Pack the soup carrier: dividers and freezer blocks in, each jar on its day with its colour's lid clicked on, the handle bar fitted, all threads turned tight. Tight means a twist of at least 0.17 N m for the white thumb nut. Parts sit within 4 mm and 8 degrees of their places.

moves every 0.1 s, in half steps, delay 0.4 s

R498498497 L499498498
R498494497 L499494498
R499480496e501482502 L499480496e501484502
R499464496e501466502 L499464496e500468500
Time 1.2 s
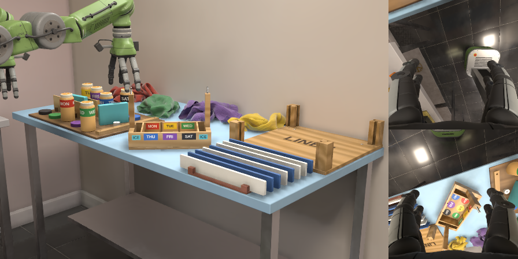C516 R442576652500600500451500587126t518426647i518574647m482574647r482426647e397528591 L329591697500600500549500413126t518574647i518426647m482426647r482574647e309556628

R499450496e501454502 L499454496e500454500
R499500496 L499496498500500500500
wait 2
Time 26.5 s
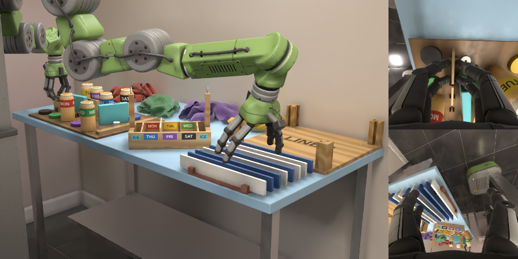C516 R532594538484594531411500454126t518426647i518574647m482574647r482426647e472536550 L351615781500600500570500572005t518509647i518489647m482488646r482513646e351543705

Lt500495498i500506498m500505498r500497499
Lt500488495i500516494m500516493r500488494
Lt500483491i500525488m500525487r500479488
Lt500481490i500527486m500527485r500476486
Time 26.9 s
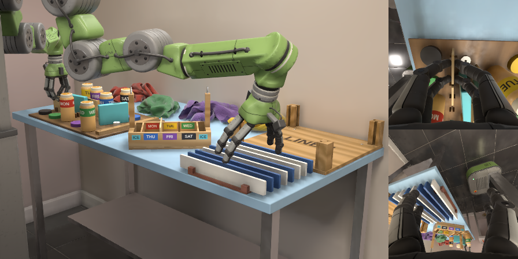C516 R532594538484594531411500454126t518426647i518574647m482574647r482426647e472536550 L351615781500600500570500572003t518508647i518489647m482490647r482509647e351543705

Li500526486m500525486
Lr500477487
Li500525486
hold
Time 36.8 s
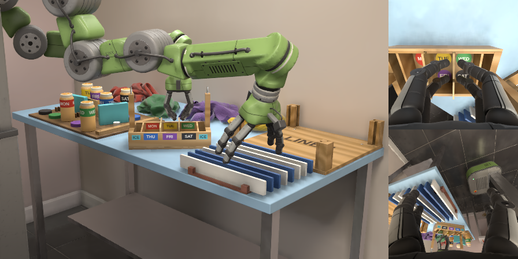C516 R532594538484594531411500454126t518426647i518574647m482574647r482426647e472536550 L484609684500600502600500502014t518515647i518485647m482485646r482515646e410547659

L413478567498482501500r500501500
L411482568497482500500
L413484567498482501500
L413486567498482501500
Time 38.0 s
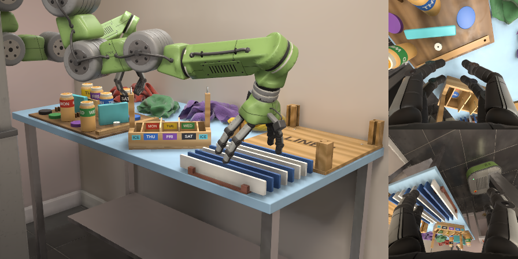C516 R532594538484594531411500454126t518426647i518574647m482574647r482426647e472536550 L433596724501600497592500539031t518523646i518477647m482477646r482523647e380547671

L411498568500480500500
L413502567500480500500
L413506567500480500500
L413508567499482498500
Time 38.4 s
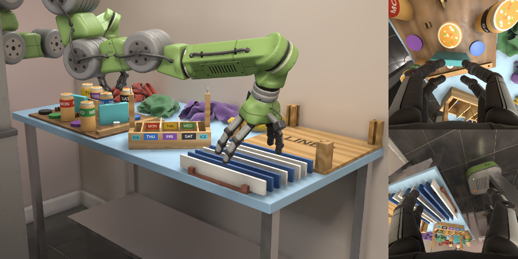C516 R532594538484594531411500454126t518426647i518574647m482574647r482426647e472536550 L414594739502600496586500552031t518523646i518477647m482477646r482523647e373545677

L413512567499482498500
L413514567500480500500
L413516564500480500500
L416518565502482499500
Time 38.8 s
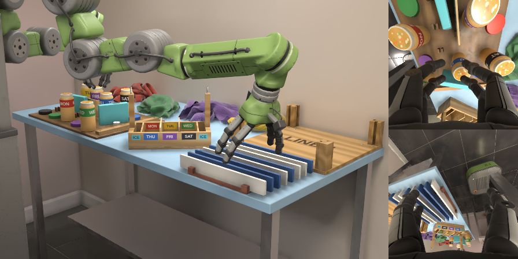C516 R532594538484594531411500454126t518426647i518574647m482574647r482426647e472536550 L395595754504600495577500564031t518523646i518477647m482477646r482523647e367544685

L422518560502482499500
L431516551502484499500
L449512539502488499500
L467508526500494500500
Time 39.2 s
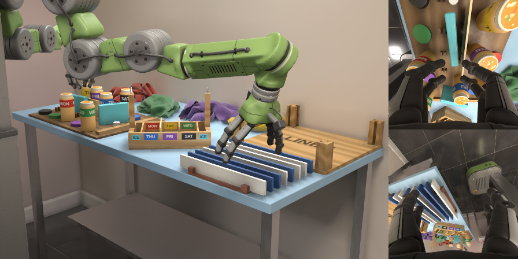C516 R532594538484594531411500454126t518426647i518574647m482574647r482426647e472536550 L379599766505600494568501573031t518523646i518477647m482477646r482523647e363544693

L484502512
hold
L499500498
hold
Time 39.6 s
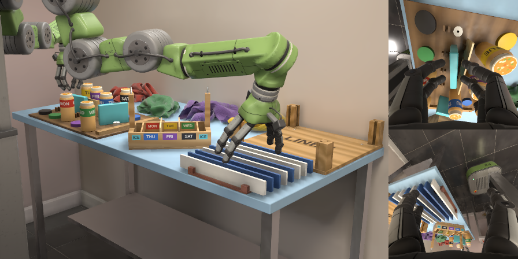C516 R532594538484594531411500454126t518426647i518574647m482574647r482426647e472536550 L366602777507600494560500580031t518523646i518477647m482477646r482523647e357542702

hold
hold
hold
hold
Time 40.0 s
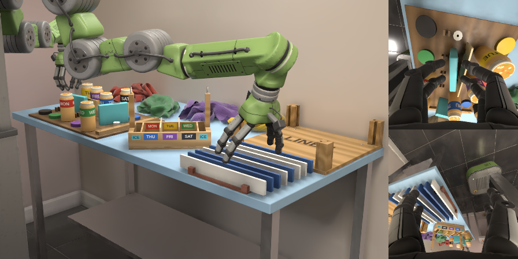C516 R532594538484594531411500454126t518426647i518574647m482574647r482426647e472536550 L365602778507600494560501580031t518523646i518477647m482477646r482523647e356541704

L500500497
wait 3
L498508497502498499500
L498520497
L498530497
L497532500
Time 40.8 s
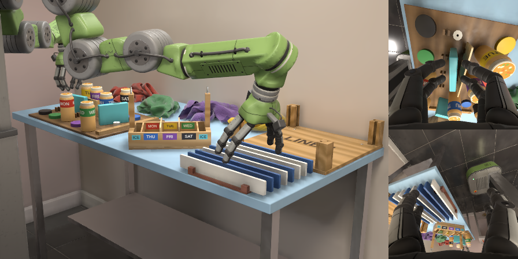C516 R532594538484594531411500454126t518426647i518574647m482574647r482426647e472536550 L365603778507600494560501580031t518523646i518477647m482477646r482523647e356541704

L498528501
L500520500
L499510498
hold
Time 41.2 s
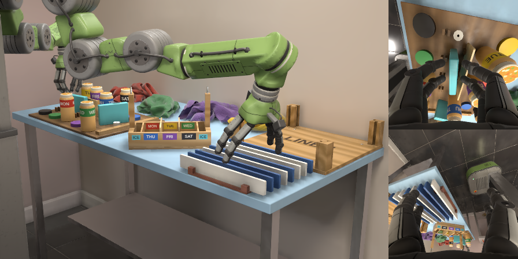C516 R532594538484594531411500454126t518426647i518574647m482574647r482426647e472536550 L365608777507600495559500580031t518523646i518477647m482477646r482523647e356544703

hold
Lt500498500i500503500m500503500r500497500
Lt500496500i500505500m500505500r500495500
Lt500496500i500505500r500495500
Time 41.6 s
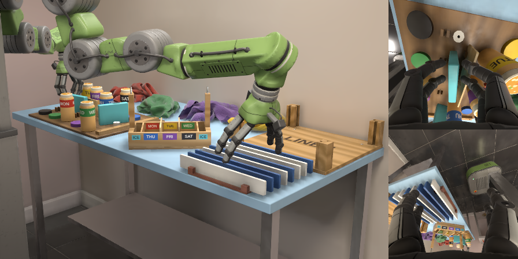C516 R532594538484594531411500454126t518426647i518574647m482574647r482426647e472536550 L365611777507600495559500580031t518523646i518477647m482477646r482523647e356545704

Lt500496500i500505500m500505500r500495500
Lt500496500i500505500m500505500r500495500
Lt500496500i500505500m500505500r500494500
Lt500500501i500501500m500501500r500498500
Lt500491496i500514494m500513494r500486494
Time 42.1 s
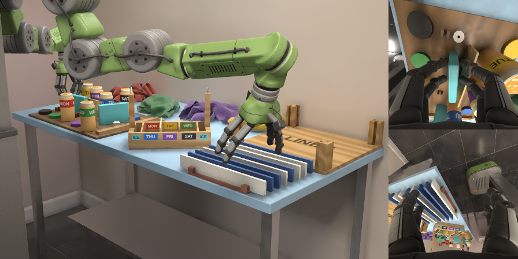C516 R532594538484594531411500454126t518426647i518574647m482574647r482426647e472536550 L365611777507600495559500580023t518520646i518481647m482481646r482519647e356545703

Lt500482492i500527487m500526487r500473486
Lt500476487i500535480m500534480r500464479
Lt500477488r500466480
L499498498i500533481m500533482r500466481
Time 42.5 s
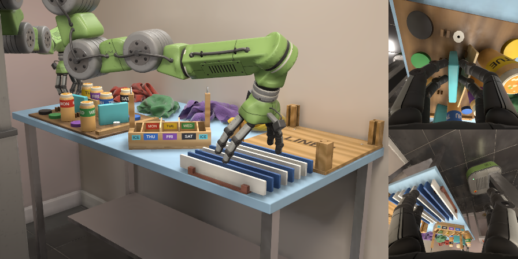C516 R532594538484594531411500454126t518426647i518574647m482574647r482426647e472536550 L365611777507600495559500580019t518518647i518483647m482483647r482517648e356545703

Lt500478489
hold
hold
hold
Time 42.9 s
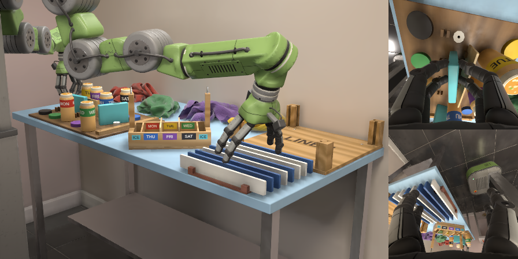C516 R532594538484594531411500454126t518426647i518574647m482574647r482426647e472536550 L365611777507600495559500580015t518516646i518485646m482485646r482515646e356545703

hold
hold
L499496498
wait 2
L498480497
L499462496
L506448484500502500500
L514438468499506498500
L528434446499510498500
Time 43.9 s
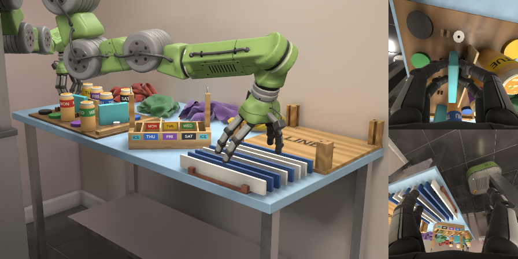C516 R532594538484594531411500454126t518426647i518574647m482574647r482426647e472536550 L365610777507600495559500580015t518515646i518485646m482485646r482515646e356545703

L542436428497514500500
L554444417497516500500
L561452417497516500500
L566462417497516500500
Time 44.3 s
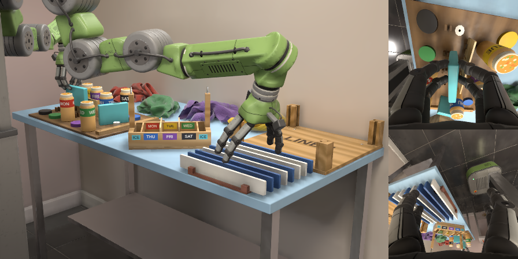C516 R532594538484594531411500454126t518426647i518574647m482574647r482426647e472536550 L367600773507600496562499579015t518515646i518485646m482485646r482515646e356543700

L570470419497518500500
L573478419497518500500
L578484420497516500500e521510453
L583490424497516500500
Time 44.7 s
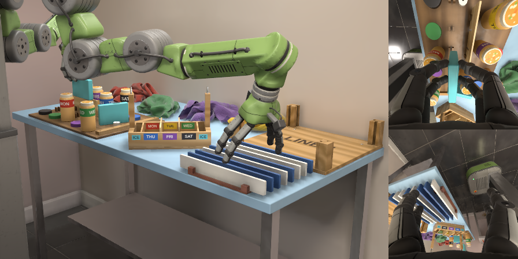C516 R532594538484594531411500454126t518426647i518574647m482574647r482426647e472536550 L381588754506600495571499570015t518515646i518485646m482485646r482515646e361542683

L586496427497516500500
L589498432497516500500
L590502436498516497500
L592504440498518497500
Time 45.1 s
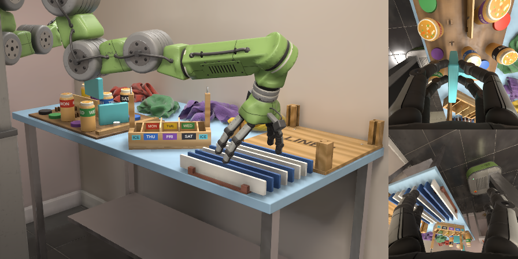C516 R532594538484594531411500454126t518426647i518574647m482574647r482426647e472537550 L398584737505600494579500561015t518515646i518485646m482485646r482515646e366543673

L593506441497518500500
L593506441499518498500
L592508442499520498500
L589510439499522498500
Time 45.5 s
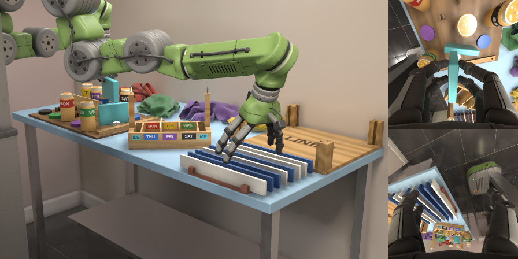C516 R532594538484594531411500454126t518426647i518574647m482574647r482426647e472537550 L418585723504600493586500550015t518515646i518485646m482485646r482515646e372545668

L584512435499524498500
L569516431498526497500
L551520427498526497500
L528524426500528497500
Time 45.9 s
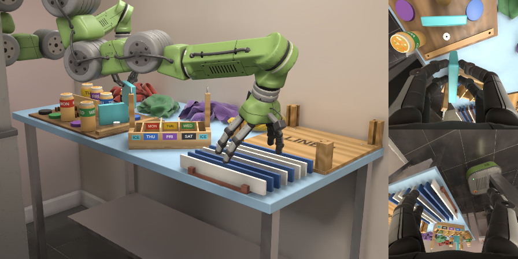C516 R532594538484594531411500454126t518426647i518574647m482574647r482426647e472537550 L437587712502600493592501539015t518515646i518485646m482485646r482515646e379545667

L511524429500528497500
L498520442499524498500
L492516461497516500500
L493508483497508500500
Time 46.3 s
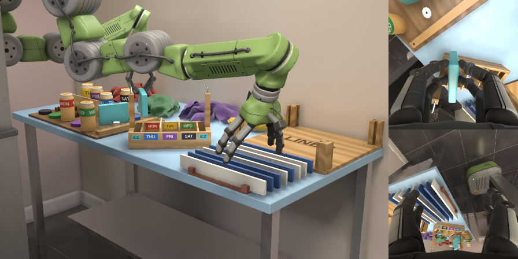C516 R533594538484594531411500454126t518426647i518574647m482574647r482426647e472537550 L451591697501600492598501520015t518515646i518485646m482485646r482515646e386548663

L495502496
hold
hold
L497496500
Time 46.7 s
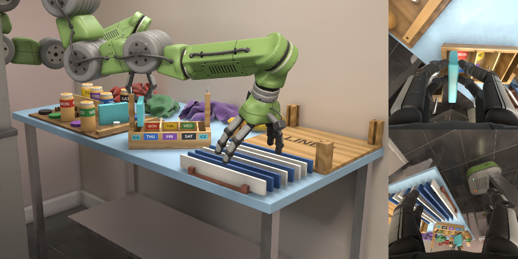C516 R532594538484594531411500454126t518426647i518574647m482574647r482426647e472537550 L451596685500600492600500505015t518515646i518485646m482485646r482515646e384551657

hold
L496498498
L492502496
L488504494
L485504493
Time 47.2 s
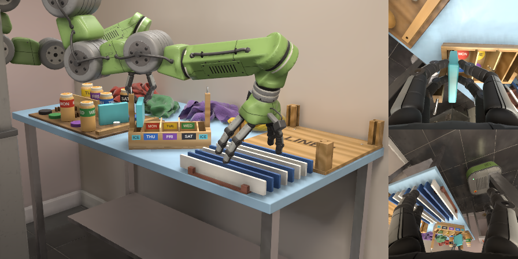C516 R532594538484594531411500454126t518426647i518574647m482574647r482426647e472537550 L451596685500600491600500505015t518515646i518485646m482485646r482515646e384552657

L489506495
L493508497
L496510498
L497510500
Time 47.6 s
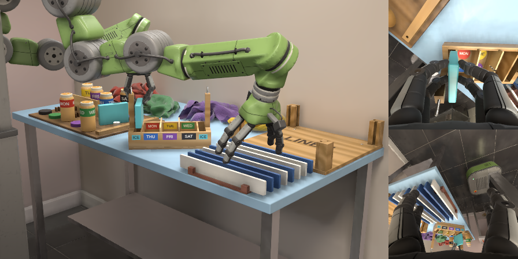C516 R532594538484594531411500454126t518426647i518574647m482574647r482426647e472537550 L449597684501600491600500505015t518515646i518485646m482485646r482515646e382553656

L498510501
L497510500500500500500
L496506501
L496502501
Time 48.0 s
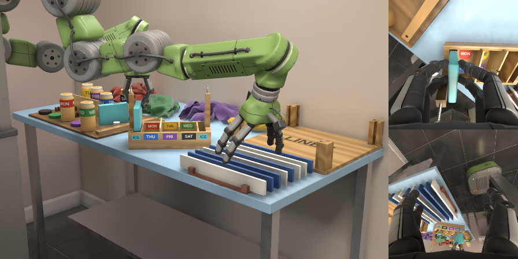C516 R532594538484594531411500454126t518426647i518574647m482574647r482426647e472537550 L449599684500600491600500505015t518515646i518485646m482485646r482515646e381554656

L497498500
hold
hold
hold
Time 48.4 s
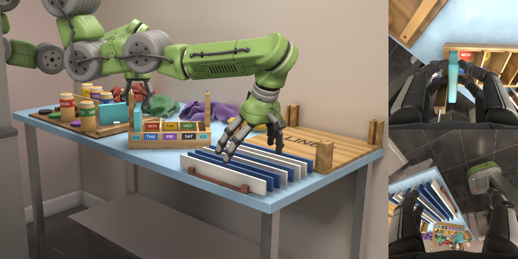C516 R532594538484594531411500454126t518426647i518574647m482574647r482426647e472537550 L449601684500600492600500505015t518515646i518485646m482485646r482515646e381555656

hold
L496498501
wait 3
L497510500
L497524500e500506500
L497534500
L496540501
L497532500
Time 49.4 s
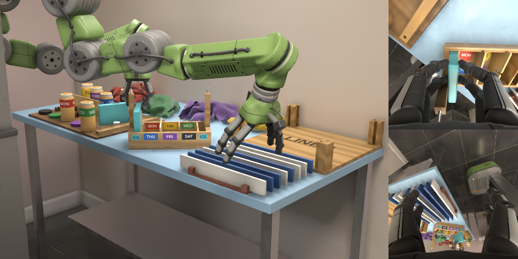C516 R532594538484594531411500454126t518426647i518574647m482574647r482426647e472537550 L449602684500600492600500505015t518515646i518485646m482485646r482515646e381556656

L497522500
hold
hold
L497498500
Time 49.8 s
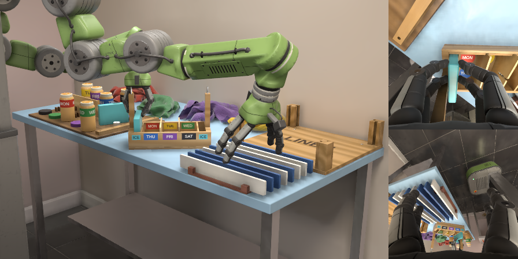C516 R532594538484594531411500454126t518426647i518574647m482574647r482426647e472537550 L449609684500600492600500505015t518515646i518485646m482485646r482515646e380558655

hold
L497500500t500483493i500526487m500526488r500474488
Lt500494498i500510497m500509497r500491497
Lt500501500i500499500m500499500r500501500
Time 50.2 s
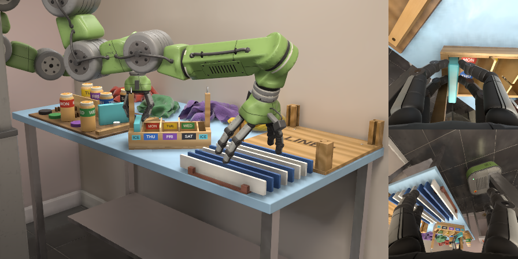C516 R532594538484594531411500454126t518426647i518574647m482574647r482426647e472537550 L449612684500600492600500505015t518516646i518485646m482485646r482515646e380560655

Lt500501500m500499500r500501500
Lt500501500i500498500m500498500r500501500
Lt500502500i500498500m500498500r500501500
Lt500503500i500498500m500497500r500502500
Lt500502499r500502499
Lt500500499m500499500
Lt500501500i500498500m500499500r500502500
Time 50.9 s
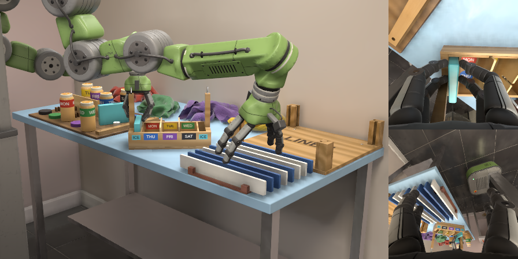C516 R532594538484594531411500454126t518426647i518574647m482574647r482426647e472537550 L449612684500600491600500505019t518518646i518483646m482483646r482518647e380560655

Lt500501501i500497500m500498500
hold
Lt500501501r500501500
hold
Lr500501500
L498496501
L498484501
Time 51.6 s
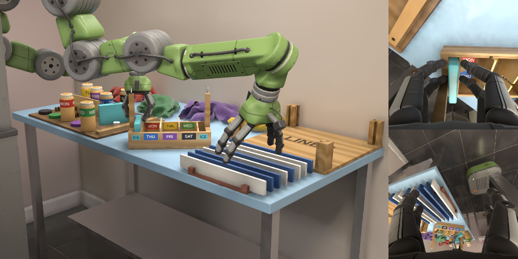C516 R532594538484594531411500454126t518426647i518574647m482574647r482426647e472537550 L449612684500600491600500505028t518522647i518478647m482478646r482521646e380560655

L496468501
L494456502500496500500
L491450509500488500500t500499500
L484454516498478501500i500501500m500501500r500499500
L477464523498468501500
L476472529497464500500
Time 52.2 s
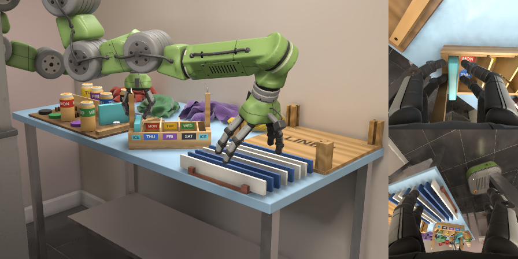C516 R532594538484594531411500454126t518426647i518574647m482574647r482426647e472537550 L449609684500600491600500505028t518522647i518478647m482478646r482522646e380559655

L475476530497464500500
L476482529497464500500
L476486529500464500500
L475488530500464500500
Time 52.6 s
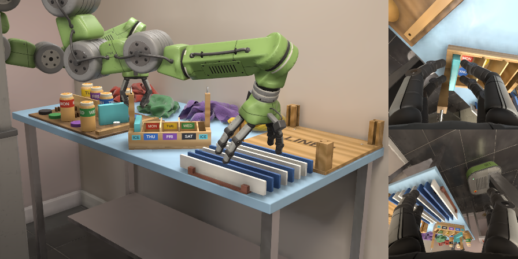C516 R532594538484594531411500454126t518426647i518574647m482574647r482426647e472537550 L446599688502600491597500524026t518521647i518479647m482479646r482521646e379554657

Re502502499 L475488530499464498500e487490506
L475488527499464498500
L474490529499464498500
L474492529497464500500
